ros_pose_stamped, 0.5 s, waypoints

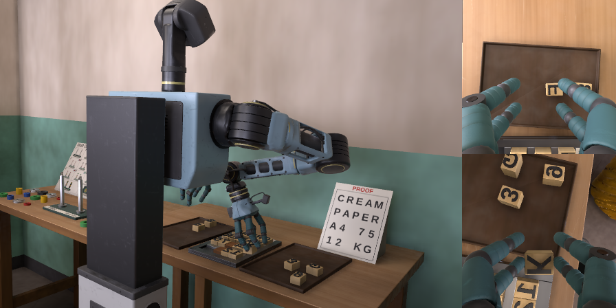R 270 -134 80, 4 -41 -91, -98 -18 4, 36, tips 19 -26 131, 19 26 131, -19 27 131, -19 -26 131. L 386 226 136, 0 37 -93, 100 -1 0, 46, tips 19 31 131, 19 -31 131, -19 -32 131, -19 32 131. Base. Camera -718 -772 484, 79 60 -12, 60 -80 4
right_pose: {position: {x: 0.2705, y: -0.1337, z: 0.0796}, orientation: {x: 0.753, y: -0.623, z: 0.151, w: 0.149}}
right_gripper: {position: 0.0358}
right_thumb: {thumb_x: 0.0186, thumb_y: -0.0257, thumb_z: 0.1312}
right_index: {index_x: 0.0186, index_y: 0.0263, index_z: 0.1308}
right_middle: {middle_x: -0.0186, middle_y: 0.0268, middle_z: 0.1312}
right_ring: {ring_x: -0.0186, ring_y: -0.0265, ring_z: 0.1313}
left_pose: {position: {x: 0.3860, y: 0.2258, z: 0.1357}, orientation: {x: -0.697, y: -0.691, z: -0.134, w: 0.133}}
left_gripper: {position: 0.0464}
left_thumb: {thumb_x: 0.0186, thumb_y: 0.0314, thumb_z: 0.1312}
left_index: {index_x: 0.0186, index_y: -0.0311, index_z: 0.1311}
left_middle: {middle_x: -0.0186, middle_y: -0.0317, middle_z: 0.1314}
left_ring: {ring_x: -0.0186, ring_y: 0.0315, ring_z: 0.1310}
base: {forward: 0.0000, left: 0.0000, turn_left: 0.000}

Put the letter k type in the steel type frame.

right_pose: {position: {x: 0.2860, y: -0.0600, z: 0.0790}, orientation: {x: 0.972, y: -0.097, z: 0.206, w: 0.053}}
right_gripper: {position: 0.0361}
right_thumb: {thumb_x: 0.0186, thumb_y: -0.0258, thumb_z: 0.1312}
right_index: {index_x: 0.0186, index_y: 0.0266, index_z: 0.1310}
right_middle: {middle_x: -0.0186, middle_y: 0.0232, middle_z: 0.1303}
right_ring: {ring_x: -0.0186, ring_y: -0.0228, ring_z: 0.1306}
left_pose: {position: {x: 0.3871, y: 0.2269, z: 0.1365}, orientation: {x: -0.697, y: -0.691, z: -0.137, w: 0.134}}
left_gripper: {position: 0.0469}
left_thumb: {thumb_x: 0.0186, thumb_y: 0.0317, thumb_z: 0.1313}
left_index: {index_x: 0.0186, index_y: -0.0315, index_z: 0.1312}
left_middle: {middle_x: -0.0186, middle_y: -0.0316, middle_z: 0.1315}
left_ring: {ring_x: -0.0186, ring_y: 0.0310, ring_z: 0.1314}
base: {forward: -0.0001, left: 0.0001, turn_left: 0.000}
